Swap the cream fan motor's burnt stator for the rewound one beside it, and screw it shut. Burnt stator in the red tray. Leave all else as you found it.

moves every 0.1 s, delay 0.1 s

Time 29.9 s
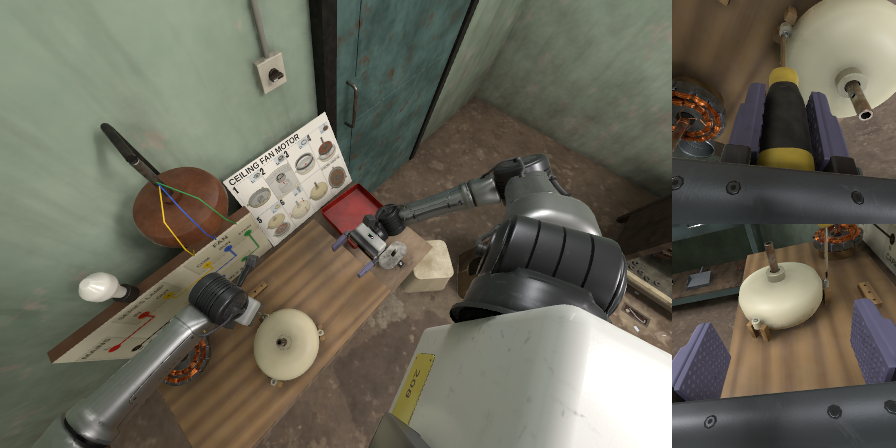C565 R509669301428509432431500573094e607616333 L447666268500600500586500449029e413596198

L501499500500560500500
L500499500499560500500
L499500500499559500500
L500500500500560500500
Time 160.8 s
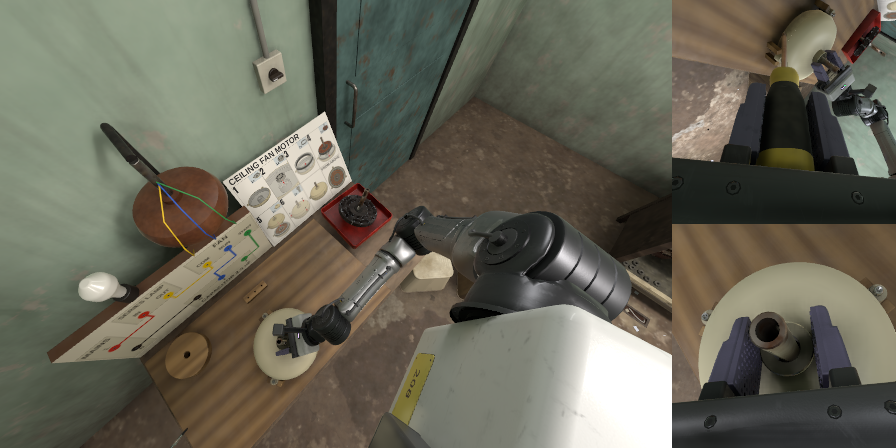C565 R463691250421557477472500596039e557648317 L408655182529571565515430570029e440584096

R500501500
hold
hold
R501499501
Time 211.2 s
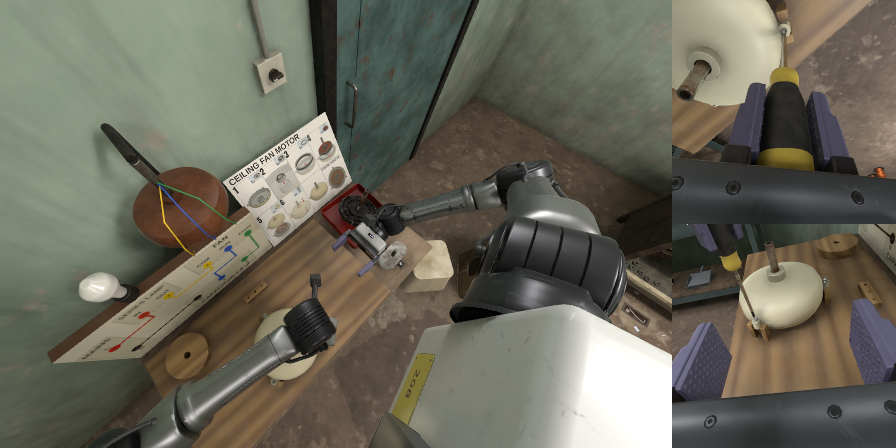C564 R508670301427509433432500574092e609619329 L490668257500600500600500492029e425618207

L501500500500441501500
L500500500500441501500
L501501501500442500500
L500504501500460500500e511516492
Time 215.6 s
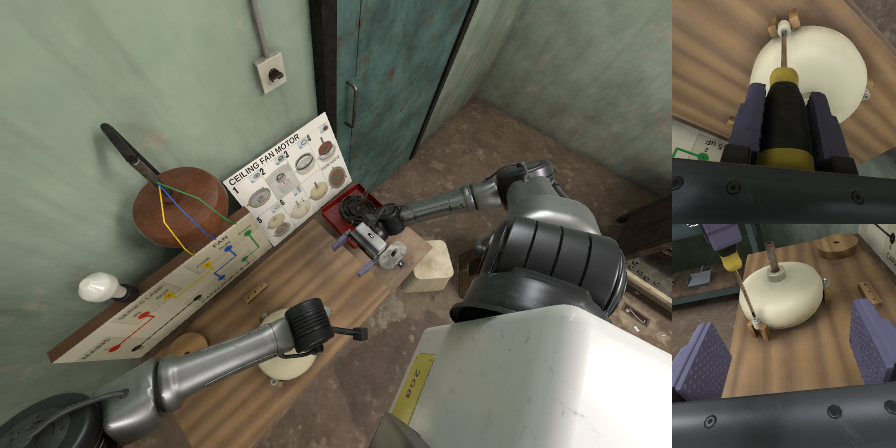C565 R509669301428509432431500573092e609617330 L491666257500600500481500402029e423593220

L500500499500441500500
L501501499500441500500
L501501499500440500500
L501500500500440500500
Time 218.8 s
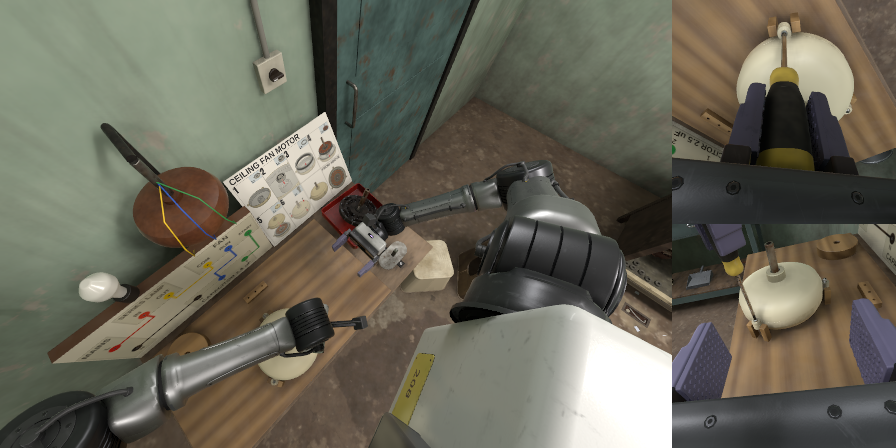C565 R509669301428509432431500573092e609617330 L491668257500600500480500402029e424593220

L501503500500561500500
L501503499500560500500
L501503499500561500500
L501503499500561500500e512475518
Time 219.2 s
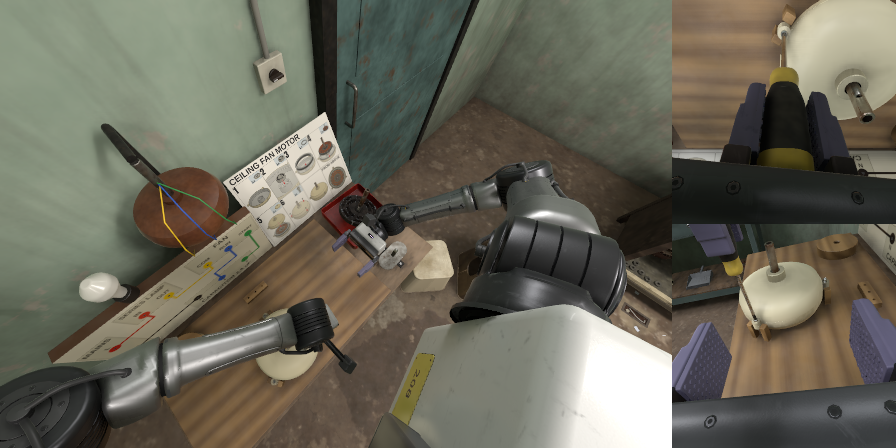C564 R508671301427509433432500574092e609619329 L489670258500600500412500453029e424584228

L501503499500561500500
L501503499500561500500e507488509
L501502499500557500500
L500498499500537500500
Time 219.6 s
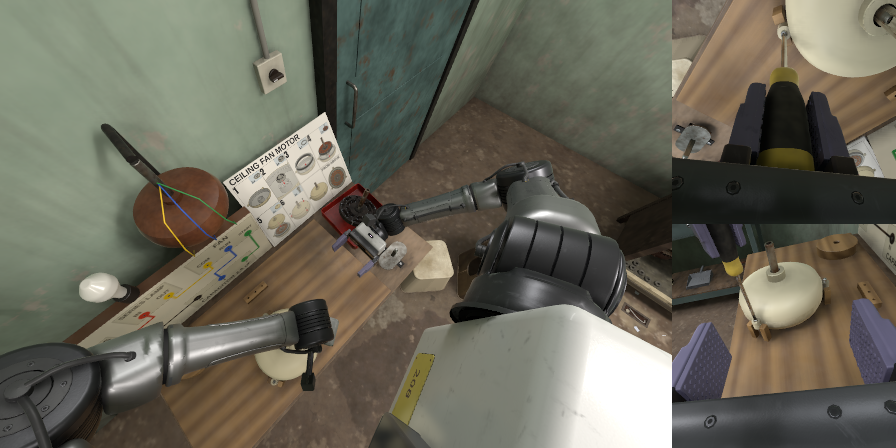C564 R508670301427509433432500574092e609619329 L490670258500600500407500536029e428575234

L500494500500511500500e504486505
L500494500500479500500e498498498
L500497500500455500500
L499500500500443500500
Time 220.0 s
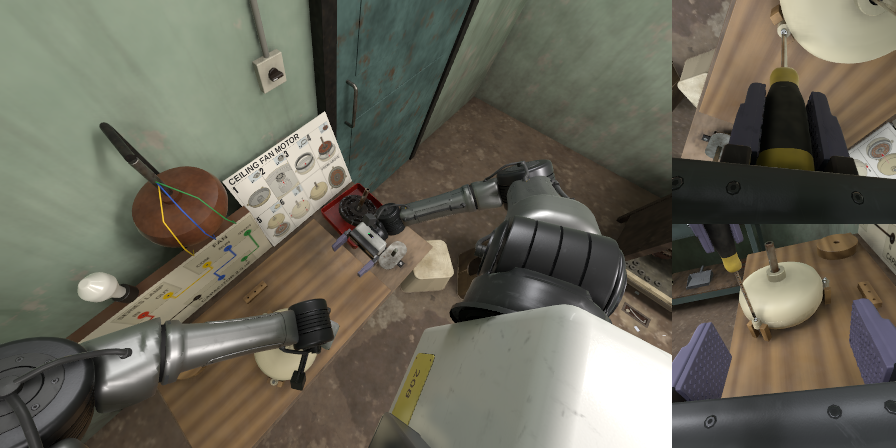C565 R509668301428509432431500573092e609617330 L491666258500600500406500535029e431569234

L499501500500440500500
L499500500500440500500
L500500499500440500500
L500500499500440500500
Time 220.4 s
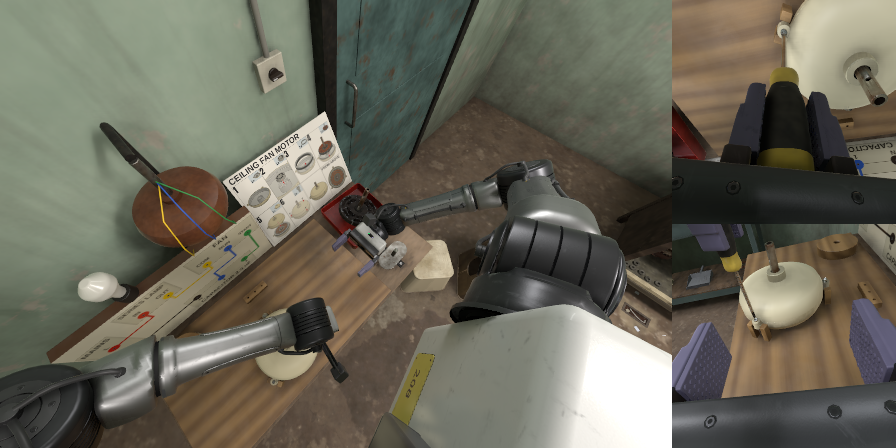C565 R509668301428509432431500573092e609617330 L491666257500600500413500451029e426579228

L500500499500440500500
L499500500500441500500
L500500500501441501500e497524485
L500500499500441501500
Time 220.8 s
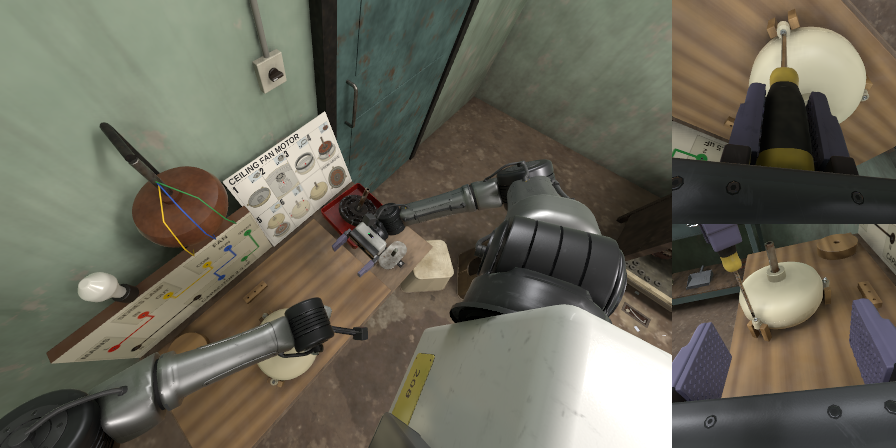C565 R509668301428509432431500573092e609617330 L491666257500600500481500402029e424591221

L500500499500440500500
L500501500500440500500
L500500500501440500500
L501500500501440500500e504525486
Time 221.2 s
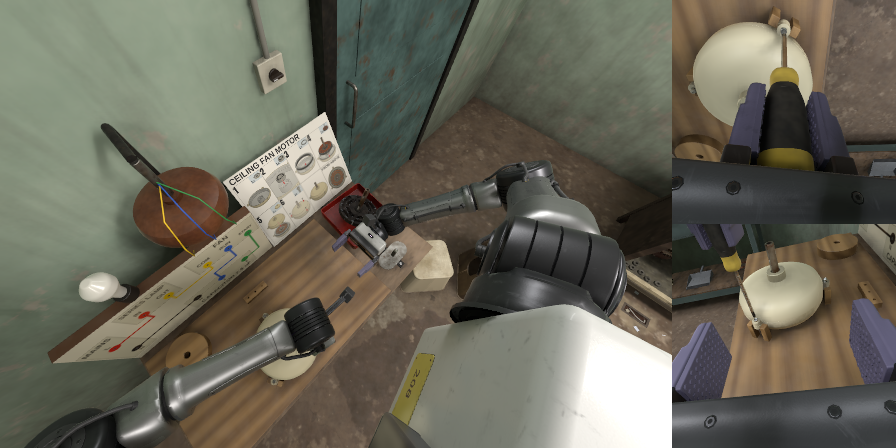C564 R508670301427509433432500574092e609619329 L489668257500600500562500421029e422604215

L501500499500440500500
L501500500500441500500
L501500500500441500500
L501500500500440500500
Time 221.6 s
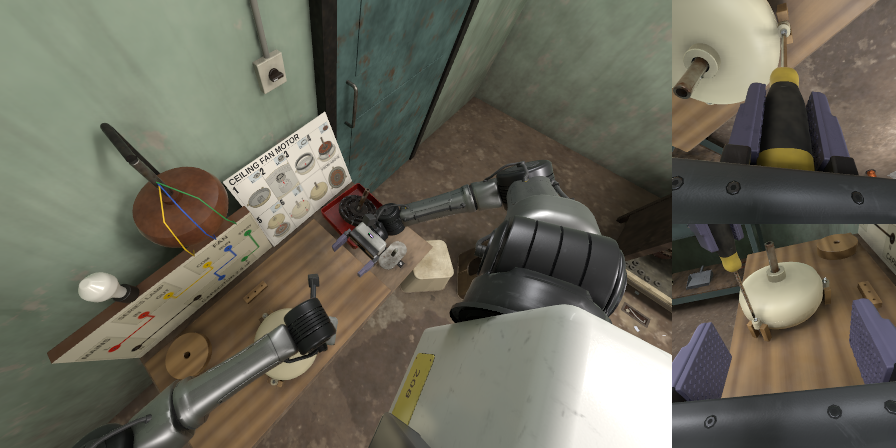C565 R509669301428509432431500573092e609617330 L491666257500600500600500498029e426613208

L501500500500440500500
L501500501500440500500
L500501501500445501500
L500505500500465501500
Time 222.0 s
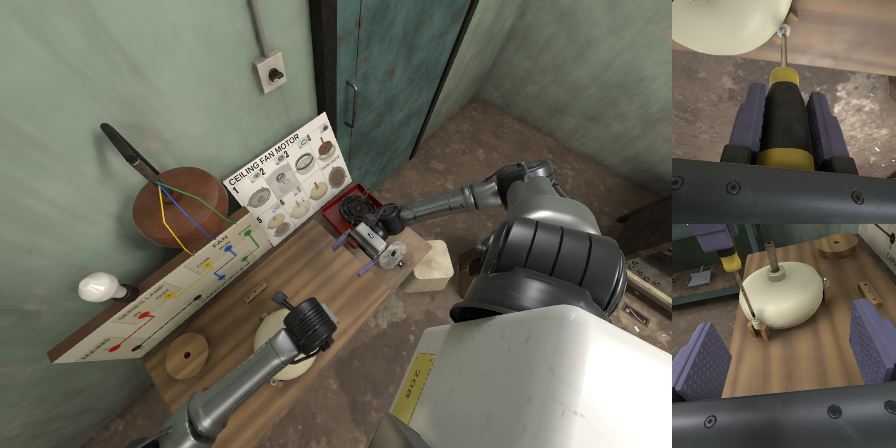C565 R509669301428509432431500573092e609617330 L491666257500600500566500575029e432626201

L500508500500486500500
L500506500
hold
hold
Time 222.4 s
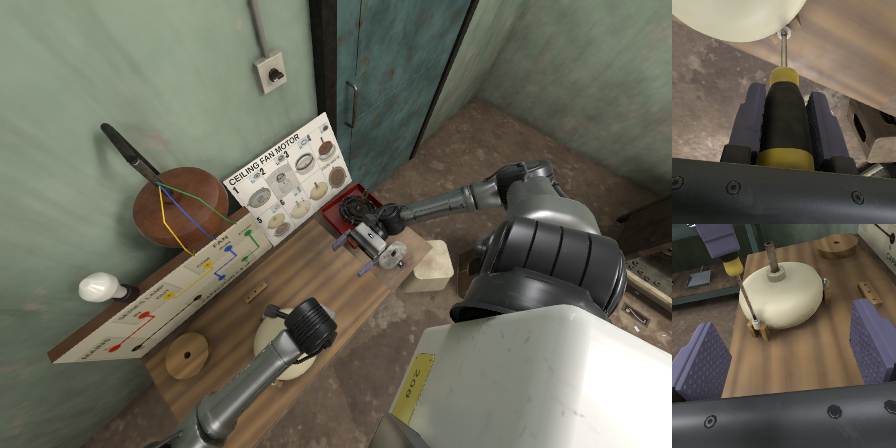C565 R509669301428509432431500573092e609617330 L491668257500600500549500587029e435631198

L500503499500524500500
L500503499500547500500
L500503499500558500500
L500503499500559501500
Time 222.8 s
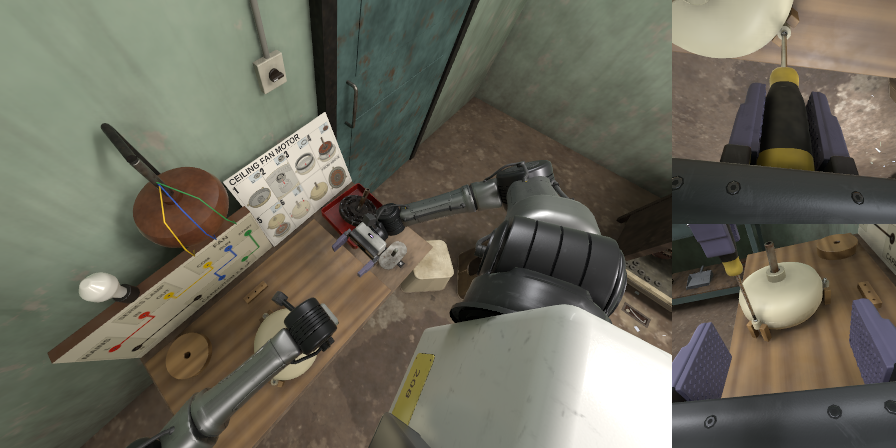C565 R509669301428509432431500573092e609617330 L491668257500600500580500560029e432627200

L500503499500559500500
L500503500500559500500e488470517
L500502500500559500500
L500502500500559500500
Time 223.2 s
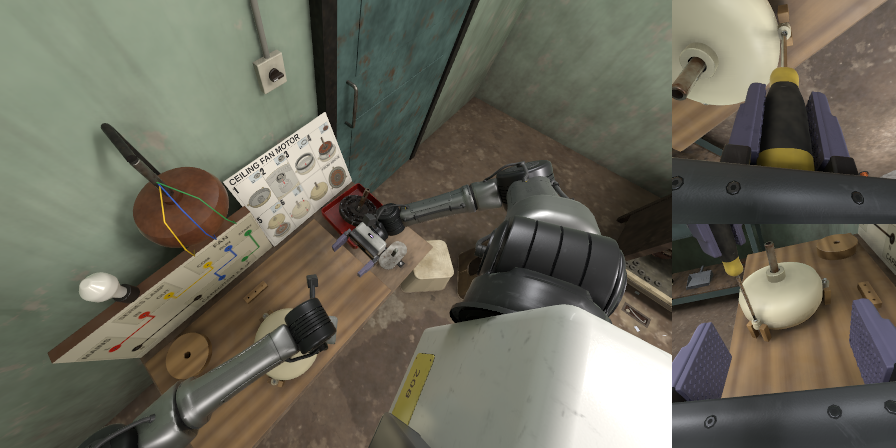C565 R509669301428509432431500573092e609617330 L491668257500600500598500480029e427615207

L500503500500558500500
L500503499500559500500
L500503500500559500500
L500503500500559500500e499471518
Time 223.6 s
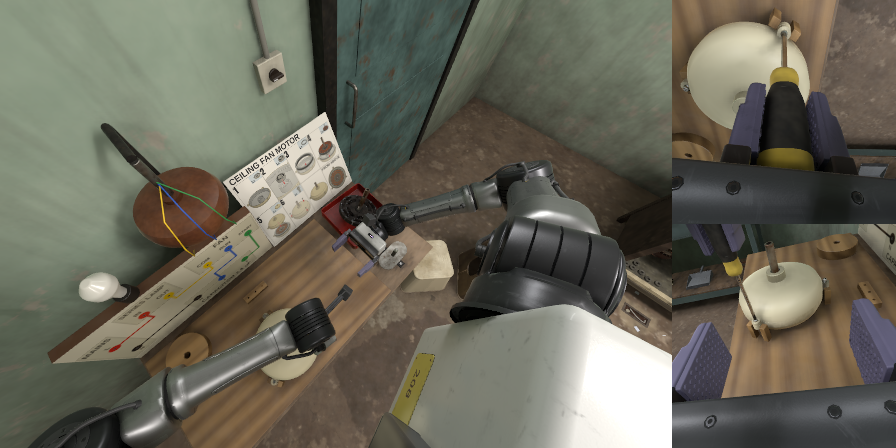C565 R509669301428509432431500573092e609617330 L491668257500600500551500414029e424603214

L500503500500560500500
L500503500500560500500
L501503499501560500500
L501503499501556500500
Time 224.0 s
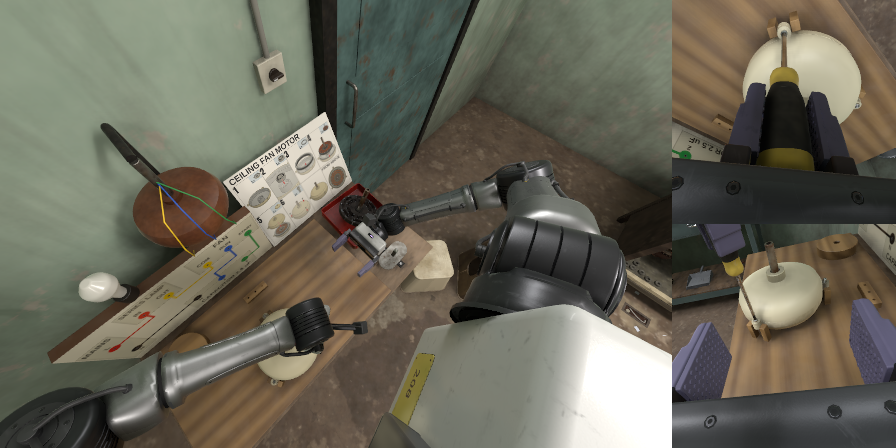C565 R509669301428509432431500573092e609617330 L491668257500600500471500404029e424592221

L501503500500538500500
hold
hold
L500503499
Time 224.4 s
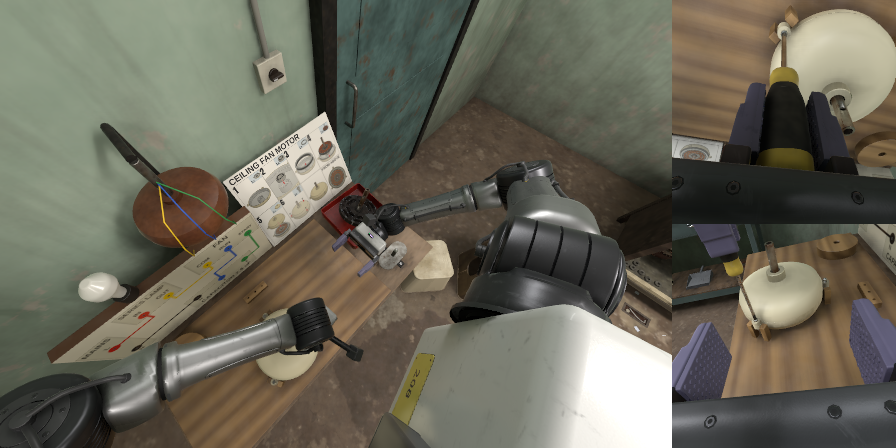C565 R509669301428509432431500573092e609617330 L491668258500600500435499424029e425585225

hold
L500502499500498500500
L500500499500494500500
L500494499500495500500
L500488499
